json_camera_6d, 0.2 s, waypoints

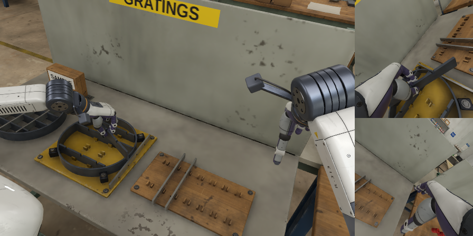R 234 53 594, -7 78 63, 45 -54 71, 96, tips 15 -12 123, 21 106 124, 4 106 125, -13 107 122, -28 104 102. L -236 48 904, -1 75 66, -77 42 -49, 1, tips 15 -38 124, 23 -54 125, 6 -54 125, -10 -43 56, -22 -42 51. Camera 734, 7 -78 -63
{"right": {"position": [0.234, 0.053, 0.594], "rotation": [-0.890, -0.332, 0.311, 0.450, -0.537, 0.714], "gripper": 0.096, "thumb": [0.015, -0.012, 0.123], "index": [0.021, 0.106, 0.124], "middle": [0.004, 0.106, 0.125], "ring": [-0.013, 0.107, 0.122], "little": [-0.028, 0.104, 0.102]}, "left": {"position": [-0.236, 0.048, 0.904], "rotation": [0.643, 0.514, -0.568, -0.766, 0.421, -0.486], "gripper": 0.001, "thumb": [0.015, -0.038, 0.124], "index": [0.023, -0.054, 0.125], "middle": [0.006, -0.054, 0.125], "ring": [-0.010, -0.043, 0.056], "little": [-0.022, -0.042, 0.051]}}

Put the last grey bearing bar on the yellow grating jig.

{"right": {"position": [0.234, 0.054, 0.594], "rotation": [-0.890, -0.332, 0.311, 0.450, -0.537, 0.714], "gripper": 0.096, "thumb": [0.015, -0.012, 0.123], "index": [0.021, 0.106, 0.124], "middle": [0.004, 0.106, 0.125], "ring": [-0.013, 0.107, 0.122], "little": [-0.028, 0.104, 0.102]}, "left": {"position": [-0.264, 0.041, 0.913], "rotation": [0.760, 0.447, -0.472, -0.650, 0.501, -0.572], "gripper": 0.000, "thumb": [0.017, -0.058, 0.116], "index": [0.021, -0.042, 0.120], "middle": [0.005, -0.044, 0.120], "ring": [-0.010, -0.044, 0.055], "little": [-0.021, -0.042, 0.051]}}
